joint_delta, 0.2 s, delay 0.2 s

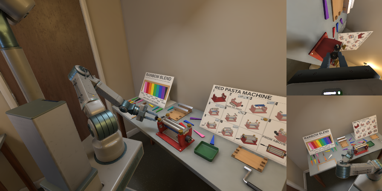R joints -63 56 -53 141 -62 27 -131, 395 -124 886, 17 -91 -38, 45 -27 85, 25. Torso joints 491. Base. Camera -308 -415 1371, 82 42 -38, 41 -91 -13

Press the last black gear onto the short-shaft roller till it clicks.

R515540480501457449538475
